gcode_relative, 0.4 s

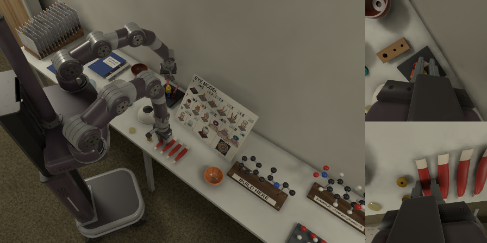R 407 -30 14, 1 0 -100, 50 -87 0, 25. L 570 343 108, 7 28 -96, 96 -27 -1, 15. Base. Camera 162 -811 1275, 25 55 -80, 93 -37 4

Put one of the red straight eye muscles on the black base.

T1 G91 G1 X0.4 Y0.0 Z0.0 A0.0 B0.0 C0.0 S16.9
T2 G91 G1 X0.2 Y-0.2 Z-4.5 A0.0 B0.0 C0.0 S9.5
